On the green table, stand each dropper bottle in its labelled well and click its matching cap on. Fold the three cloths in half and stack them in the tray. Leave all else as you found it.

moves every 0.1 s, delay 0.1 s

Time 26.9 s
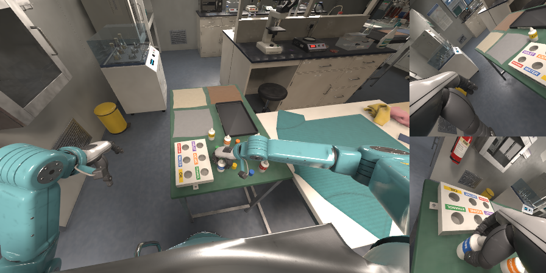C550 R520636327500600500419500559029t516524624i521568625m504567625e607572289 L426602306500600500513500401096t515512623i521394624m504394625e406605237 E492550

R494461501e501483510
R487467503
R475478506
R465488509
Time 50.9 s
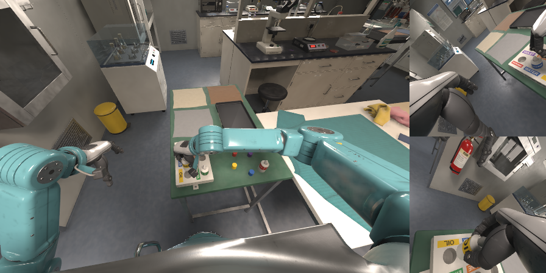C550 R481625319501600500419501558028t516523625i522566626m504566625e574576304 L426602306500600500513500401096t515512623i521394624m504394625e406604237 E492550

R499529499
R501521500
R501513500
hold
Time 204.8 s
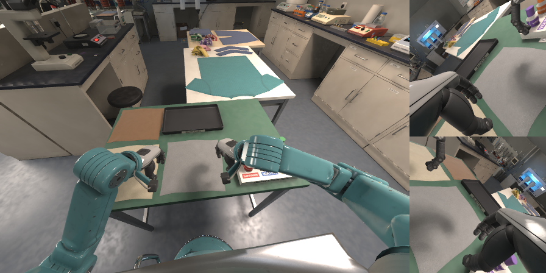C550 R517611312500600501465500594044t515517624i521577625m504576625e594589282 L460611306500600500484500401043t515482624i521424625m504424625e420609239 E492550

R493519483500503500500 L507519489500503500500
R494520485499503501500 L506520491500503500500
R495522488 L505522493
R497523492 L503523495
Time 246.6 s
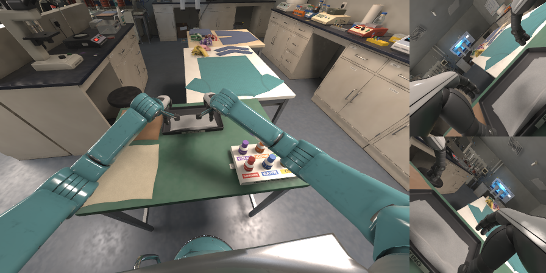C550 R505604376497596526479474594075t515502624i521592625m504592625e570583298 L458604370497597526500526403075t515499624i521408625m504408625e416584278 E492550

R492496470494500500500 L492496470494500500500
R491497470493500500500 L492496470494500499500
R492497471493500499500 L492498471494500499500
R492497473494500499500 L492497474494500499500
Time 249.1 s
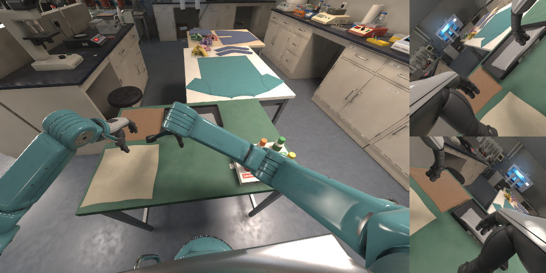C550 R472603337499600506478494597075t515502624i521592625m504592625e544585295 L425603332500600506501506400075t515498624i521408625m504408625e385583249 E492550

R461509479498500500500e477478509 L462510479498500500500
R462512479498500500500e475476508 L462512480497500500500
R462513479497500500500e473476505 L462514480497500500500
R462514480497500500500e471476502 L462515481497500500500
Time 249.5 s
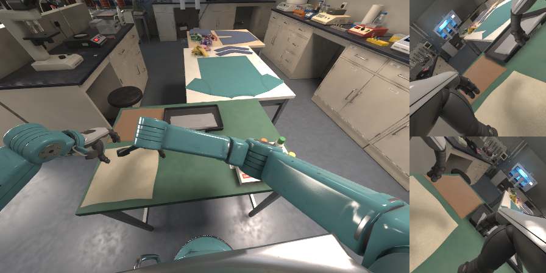C550 R456608328500600503479497598075t515502624i521592625m504592625e534576298 L409608323500600503500503400075t515498624i521408625m504408625e376576234 E492550

R465517482e472479499 L465518482
R471521485498499500500e475483496 L470521484498500499500
R478523489e481492493 L478524488
R486525493e487501491 L486525493499500500500
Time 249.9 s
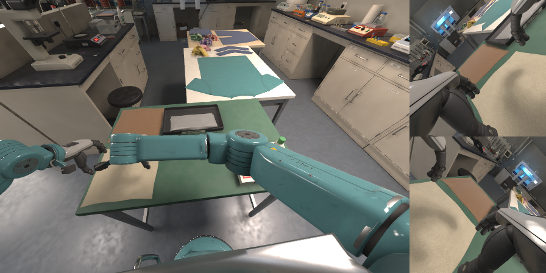C550 R443616322500600501478499598075t515502624i521592625m504592625e523569297 L396616317501600501500501400075t515498624i521408625m504408625e371568224 E492550

R493525496 L492525496
R497522498 L497522498
R499517499 L500518499
R500511500 L500512501
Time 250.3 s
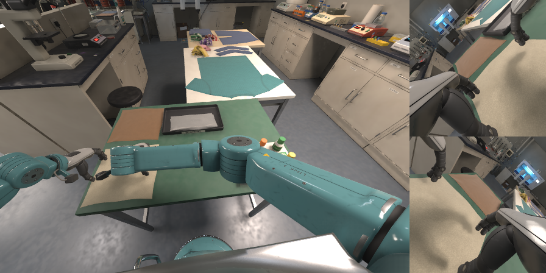C550 R441625321500600501478499598075t515502624i521592625m504592625e521572294 L394626315501600500500500400075t515498624i521408625m504408625e372571222 E492550

R500506500 L500506501
L500502500
hold
hold
hold
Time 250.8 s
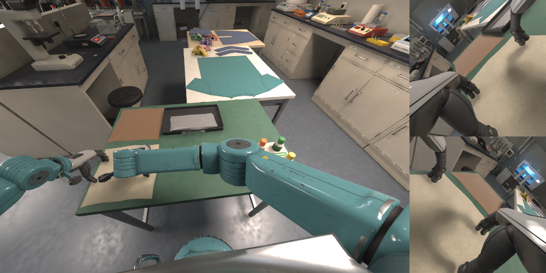C550 R441627321500600501478499598075t515502624i521592625m504592625e521573293 L394627316500600500500500400075t515498624i521408625m504408625e373572222 E492550

R501501500 L500501500
R500502500 L500502500
R500503500 L500503500
R500503500 L500503500
R500503500 L500503500
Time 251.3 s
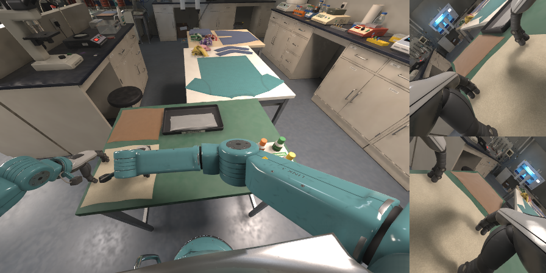C550 R441628321500600501478499597075t515502624i521592625m504592625e521573293 L394628316500600500500500400075t515498624i521408625m504408625e373573222 E492550

R500503500 L500503500
R500504500 L500504500
R500504500 L500504500
R500503500 L500503500
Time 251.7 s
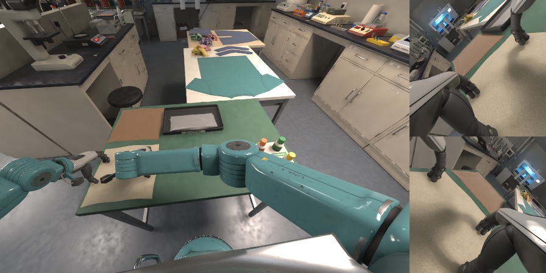C550 R441629321500600501478499598075t515502624i521592625m504592625e520574293 L394630316500600500500500400075t515498624i521408625m504408625e373573222 E492550

R500503500 L500503500
R500503500
R500503500499501500500 L500503500m500499501
hold
Rm500501501
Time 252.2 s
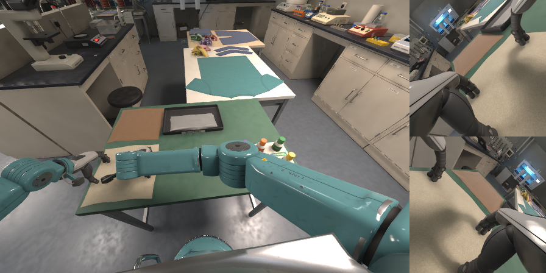C550 R441630321500600500478499598075t515502624i521592625m504592625e520574292 L394630316500600501500501400075t515499624i521408625m504409625e373574222 E492550

hold
Rt501504500i500498500m500497501 Lt500496500i500504500m500503500
Rt500506500i500495500m500495500 Lt500493500i500506500m500505500
L500504499i500506500
Rt500506500i500495500m500495500 Lt500493500i500506500m500505500
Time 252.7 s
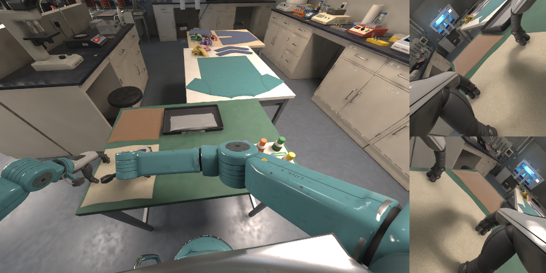C550 R441630321500600501479499598070t515504624i521588625m504591625e520574292 L394630316500600501500501400070t515496624i521413625m504410625e373574222 E492550

Rt500506500i500495500m500499500 L500504499i500506500m500501500
Rt500506500i500495500 Lt500493500i500506500
Rt500506500i500495500 Li500505500
Rt500506500i500495500 Lt500498500i500505500
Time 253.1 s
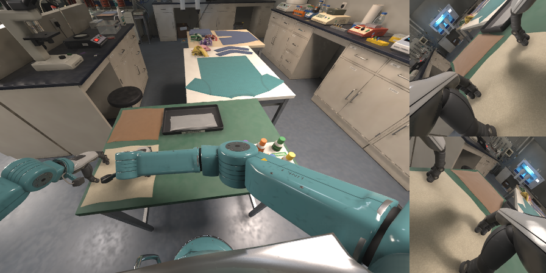C550 R441630321500600501479499598066t515507624i521584625m504591625e520574292 L394630316500600501500501400065t515494624i521419625m504409625e373574222 E492550

Ri500495500m500499500 Li500505500
Rt500506500i500495500 Li500505500
Li500505500
Rt501506501
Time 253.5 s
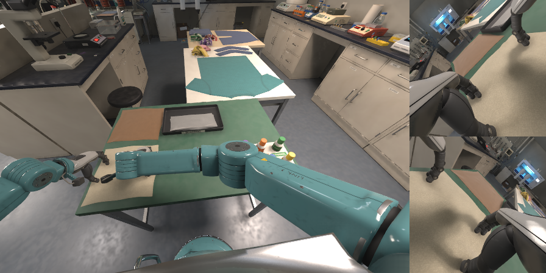C550 R441630321499600500479499598063t515509624i521583626m504591625e520574292 L394630316500600501500501400064t515495624i521421625m504410625e373574222 E492550

Ri500495500 Li500505500
hold
Rt501504500i500495500 Lt500497501i500501500
Ri500495500 Lt501493501i500503500m500502501
R500503500t501498500 Lt501488500i500506499m500503500
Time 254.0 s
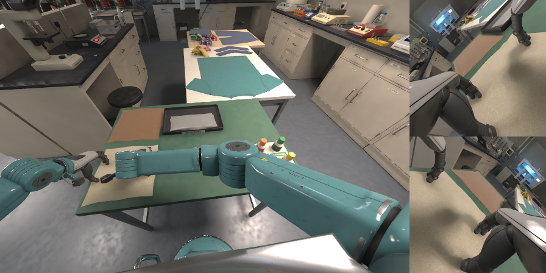C550 R441629321499600500478500598060t514510625i521581626m504591625e520574292 L394630316500600501500501400064t515495624i521421626m504410625e373574222 E492550

Lt501487500i500507499m500504500
Rt501502500i500498500m500499501
Rt501507499i500496499m500497500 Lt501489500i500504500m500505500
Rt501510499i500494499m500496500 L500504500t501489499m500506500
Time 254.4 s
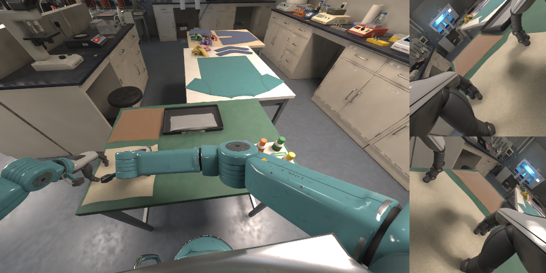C550 R441629321499600500479500598061t515510625i521580626m504590625e520574292 L394630316500600500500500400056t515490625i521427625m504410625e373574222 E492550

Rt501510499i500493499 Li500502500
Rt501510499i500494499m500494500 Lt501490499i500503500m500506500
R500504500m500493500 L500503500t500491500i500504500m500507500
Rt500508500i500496500m500493500 Lm500507500
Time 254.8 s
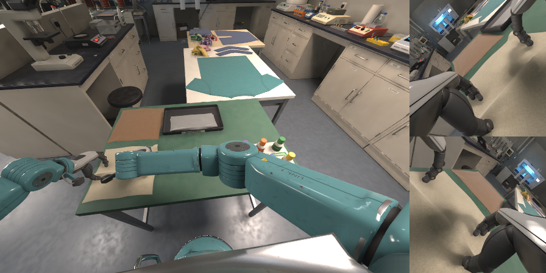C550 R441630321500600500479499598047t515518624i521572624m504589625e520574292 L394630316500600501500501400046t515483624i521431625m504413625e373574222 E492550

Rm500493500 L500504499t500492499i500504499m500508499
R501503500t500507499i500497500m500493500 Lt501492498i500504499m500507499
Rt501507499i500497500m500493500 Lt501492499m500506500
R500504501t501507499i500496500m500494500 L499503501t501492499i500503500
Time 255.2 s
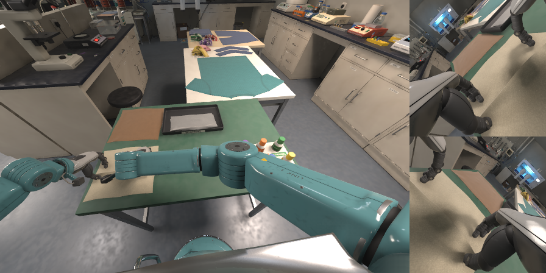C550 R441630321499600500478500598039t515522624i521568624m504584625e520574293 L394630316500600500500500400036t515479624i521436624m504420624e373574222 E492550

Rt500505500m500494500 Lm500504500
Rt500504500i500497500m500494500 Lt500494499i500503500m500504500
R501504499t500505499i500497499m500493499 Lt500495500i500503500m500505500
Rt500505499i500497499m500493499 L500504499t500496500
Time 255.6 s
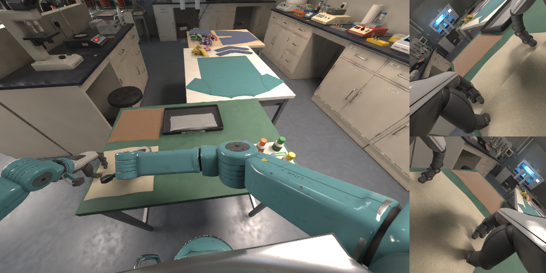C550 R441630321499600501478499598032t516526624i521564625m504581625e520574292 L394630316500600501500501400026t516472623i521439624m504422625e373574222 E492550

Rt500505499m500493500 Lt500497500i500502500m500505500
R501503501t500505499i500498500m500495500 Lt500496499i500503499m500506499
hold
Rt500504499i500498500m500496500 Lm500506499
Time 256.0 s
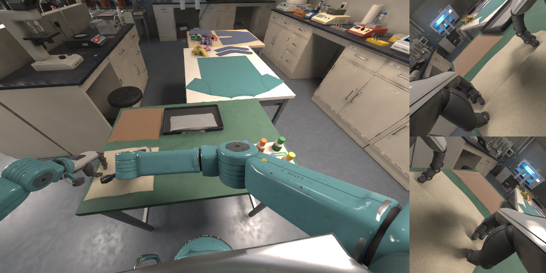C550 R441630321499600501478499598025t515529623i521562624m504577625e520574292 L394630316500600501500501400021t516469623i521442624m504424625e374574222 E492550

Rm500496500 L500505498i500501500m500505500
R501504499
Rt500503500i500498500 L499504499m500504500
R501504499m500496500 Lt500497500i500501500
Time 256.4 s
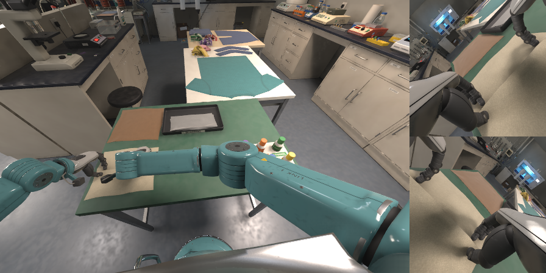C550 R441630321499600501478499598022t516532622i521561624m504576625e520574292 L394630316500600501500501400018t516468623i521443623m504426625e374574222 E492550

Rt500502500m500495500 Lm500504500
Rt500503500i499498500 Lt500497500i500501500m500504500
Ri499497499m500494499 Li500502500m500505500
R501503499 L500505498t500497499
Rt500503499 Li500502500m500506499
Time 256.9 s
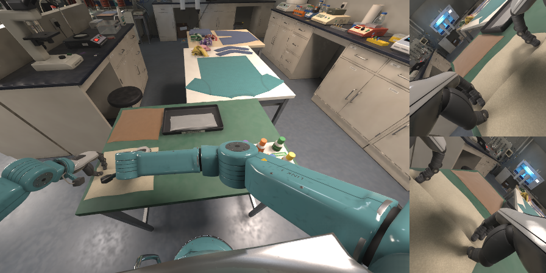C550 R441630321499600501478499598018t516533623i520559624m505574625e520574292 L394630316500600501500501400014t516465623i521445623m504427625e374574222 E492550

Rt500503499i500498500m500496500 Lt500498499
R500504500i500497500
Lm500505500
Rt500503499i500497499m500498500 L499504498
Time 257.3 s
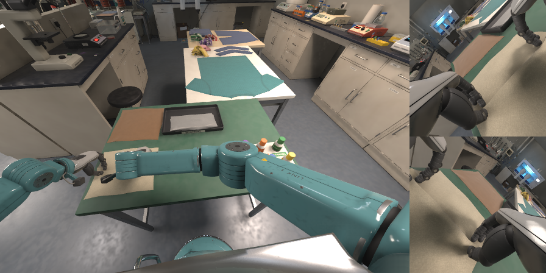C550 R441630321499600500479499598014t516534623i520557624m505570624e520574292 L394630316500600502500502400012t516464622i521446623m504428625e374574222 E492550

Rt500504499 Lt500499500i500501500
hold
Lt500499500m500505499
Lt500498500i500501500
R501503500t501508498i500496499m500496499 Lt501494499i499504499m500507499
Rt501510497i500495499m500495499 Lt501492498i499506498m500508499
R500502500t501510497i500495499 L499503497t501491497
R500502500t501510497i500494498m500496499 Li500507497m500507498
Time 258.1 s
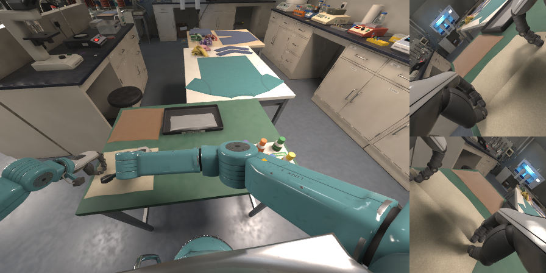C550 R441630321499600500478500598009t516537622i521555623m505568624e520574292 L394630316500600501500501400007t516461622i520447624m504432625e373574222 E492550

Lt501493498m500506499
Rt501509497m500498500 L500503499
Ri500493498m500498500
Lt501494498i499507498m501503499
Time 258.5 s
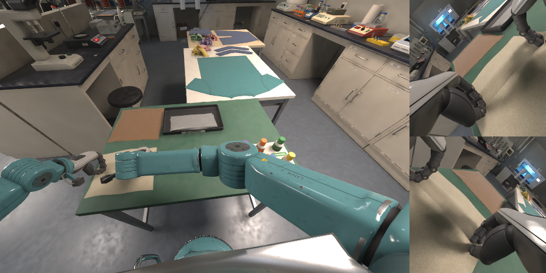C550 R441630321500600500479500598006t516539622i521555624m505564623e520574292 L394630316500600501500501400000t516458621i521449623m504437624e374574222 E492550

Rt501509497
Ri499493497m500498500 Li499508498
Rt501510497 Lt501493498m500503500
Ri499492497 Li500508497
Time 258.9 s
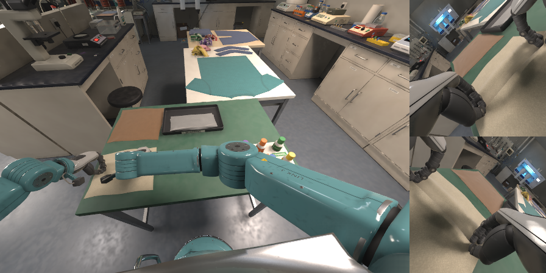C550 R441630321499600500479500598004t515539622i521554624m505563624e520574292 L394630316500600501500501400000t514458622i520450624m504439624e374574222 E492550

hold
Rm500498500 Lt502491497i500509496m500504499
Rt501510497
Ri499491497
Rt501511497
Rm500497499 L500502499
R501501501i499490496 L500500499
R501497501t502512496m500496499 L500497499
R500493501 L500492500
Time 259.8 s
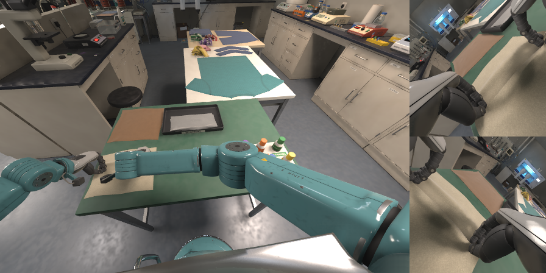C550 R441629321500600500479500598003t515540623i520554625m504562624e520574293 L394630316500600500500500400000t514457622i522450624m504441623e373573222 E492550

R500488501 L500486500i498510497
R500483500t502512495i500490496 L500482500
R500480500 L499480500t502491497m500501500
R500479500 L500480500i499511495
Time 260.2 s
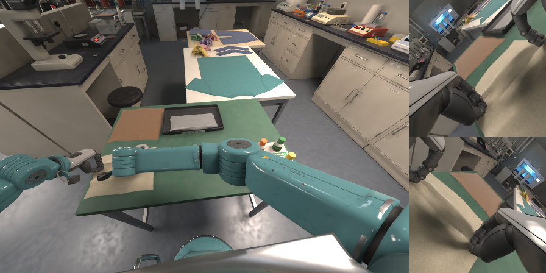C550 R441624321500600500479500598002t515540623i521553624m504560624e521571294 L394624315500600500500500400000t514457622i521450625m504442623e372570222 E492550

R500479500 L499479500499500500500m500502500
R500479500e500487507 L500480499t503490497
R501480501e500482509 L500479500
R500480501e500482509 L500479500
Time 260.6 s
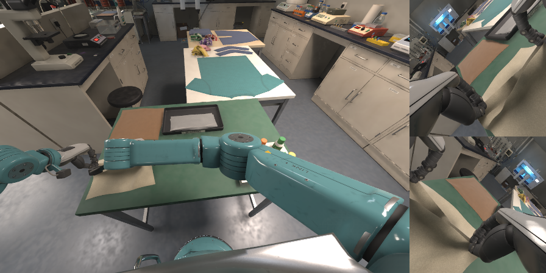C550 R441615321500600500479500598002t516540623i521553624m504560624e521566297 L394615315500600499500499400000t513457622i521451625m504443624e370565223 E492550

R500480500e499483507 L500479500t504489496i499511496
R500480499500499499500e499482507 L500480500
R500479500e499481506 L499479500m500502499
R500480501e499483505 L500480500t504489496i499512495m500503499
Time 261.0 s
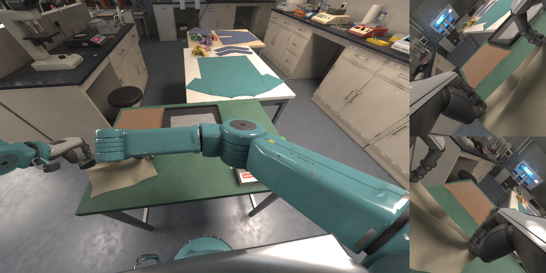C550 R441606321500600500478500598002t516540623i521553624m504560624e521559300 L394606315500600499500499400000t513456622i520451625m504443624e368561223 E492550

R500481500e499483505 L500481500
R500484500e500484504 L500484500
R500487500e500487503 L499488500
R500492500 L500492500500499500500
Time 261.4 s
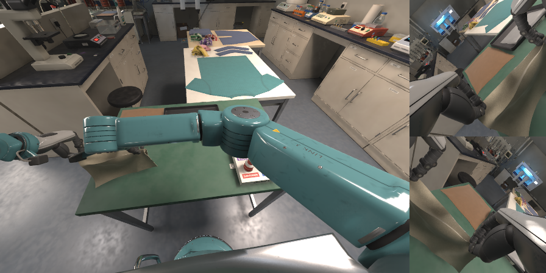C550 R441599321500600500478500598002t516540623i521553624m504560624e520553301 L394599315500600499500499400000t512457623i519451625m504444624e367558224 E492550

R500496500 L500496500
L500498500t505488495
hold
R500500500
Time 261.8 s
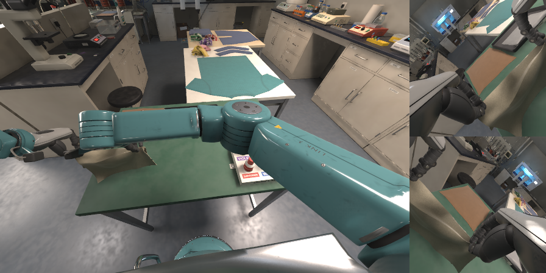C550 R441597321500600500478500598002t516540623i521553624m504560624e520552302 L394597315500600499501499400000t512457622i519451625m504444624e367558224 E492550

hold
hold
hold
hold
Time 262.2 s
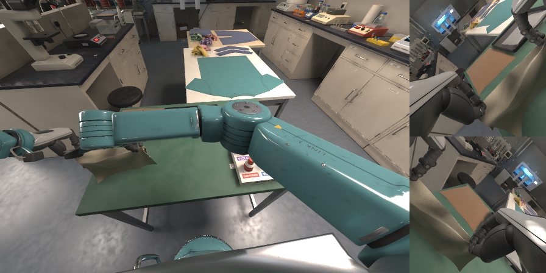C550 R441597321500600500478500598002t516540623i521553624m504560624e520552302 L394597315500600499501499400000t512457622i519451625m504444624e367558224 E492550

hold
hold
hold
hold
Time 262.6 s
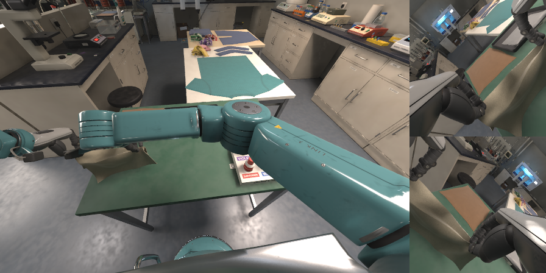C550 R441597321500600500478500598002t516540623i521553624m504560624e520552302 L394597315500600499501499400000t512457622i519451625m504444624e367558224 E492550

hold
hold
hold
hold
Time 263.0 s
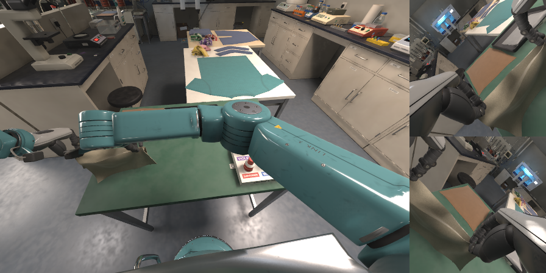C550 R441597321500600500478500598002t516540623i521553624m504560624e520552302 L394597315500600499501499400000t512457622i519451625m504444624e367558224 E492550

hold
hold
hold
hold
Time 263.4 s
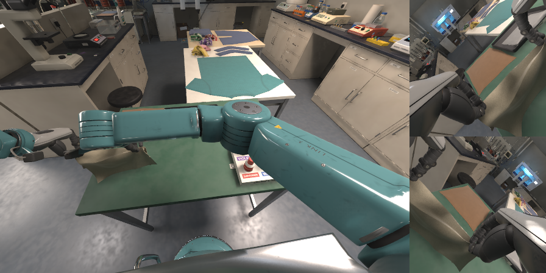C550 R441597321500600500478500598002t516540623i521553624m504560624e520552302 L394597315500600499501499400000t512457622i519451625m504444624e367558224 E492550

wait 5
R501498501 L501498501
R501496501 L502496501
R503493503501501500500 L503493503501500501500
R504489504e505487505 L504489504
R506484506502500501500e506482507 L506485506502501500500
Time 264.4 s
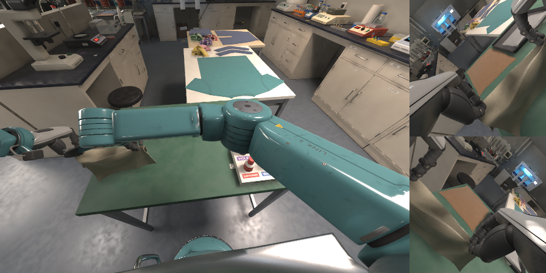C550 R442595322500600501479499598002t516540623i521553624m504560624e521549303 L395595316500600500501500400000t512457622i519451625m504444624e368559226 E492550

R508481507502500501500e507484507 L508482508503501500500
R510480510502500500500e510486507 L511480511503500501500
R513481513503500500500e514482509 L514480513503500501500
R517484517503500500500e517480510 L517483517503500500500
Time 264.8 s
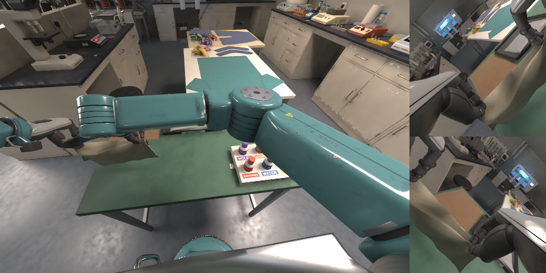C550 R446587325500600504479496598002t516540623i521553624m504560624e526542306 L399587320499600504501504400000t512457622i519451625m504444624e369562233 E492550

R519487519503500500500e520485510 L519487519504500500500
R521492521504500501500e523493510 L522492522504500501500
R523496523504500501500 L524496523504500501500
R525498525504500500500 L525498525505500500500
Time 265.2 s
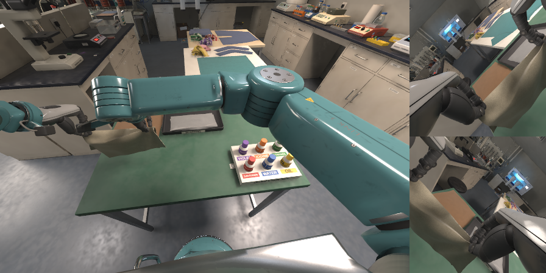C550 R454582334499600510479490597002t516540623i521553624m504560624e535538310 L407583328498600509500509400000t512457622i519451625m504444624e374568245 E492550

R525499525504501500500 L525499525505500500500
R525500525504501500500 L525499524504500501500
R525500524504500501500 L525499524504500501500
R525499525504500501500 L525499525505500500500
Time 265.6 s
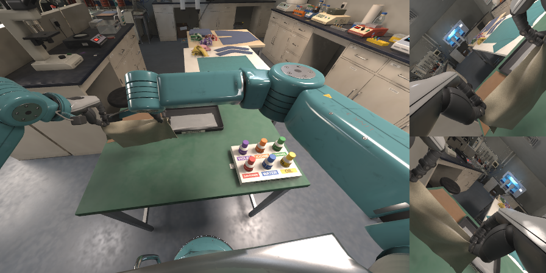C550 R464582344499599515479485597001t516540623i521553625m504560624e546539313 L418582339498599515500515401000t512457622i519451625m504444624e382572257 E492550

R524499524504500500500 L524500525505500500500
R524499525504500500500 L524500524504500500500
R525500525504500500500 L525499525504500501500
R524500526505500501500 L524499526505500501500
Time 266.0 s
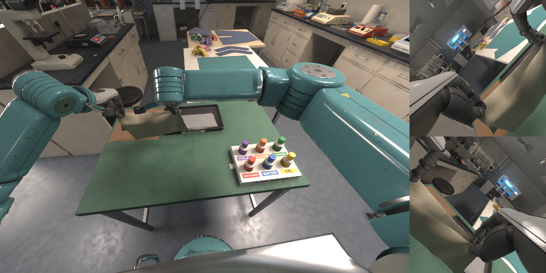C550 R475581355498598521479479596001t516540623i521553625m504560624e556540314 L428582349498598521500521402000t512457622i519451625m504444624e391575267 E492550

R523501526505500501500 L523500526505500501500
R521501527504500501500 L520501527505500500500
R519502528504500500500 L519502528505501500500
R517502530505500500500 L518503529505501501500
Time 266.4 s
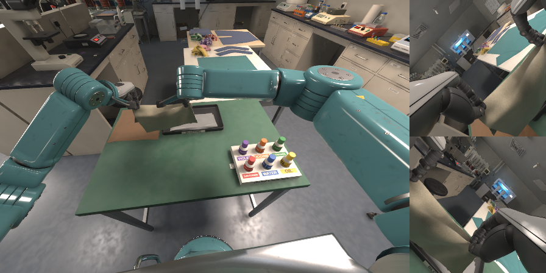C550 R484582366497596527480473594001t516540623i521553625m504560624e564541314 L437582361497596527500527404000t512457622i519451625m504444624e399576274 E492550

R516503530505500500500 L517504530504500501500
R516504531504500501500e508502499 L516504531504500500500
R516504531504500501500e507501499 L515503531505500500500
R516503531505500501500 L515503530505500501500
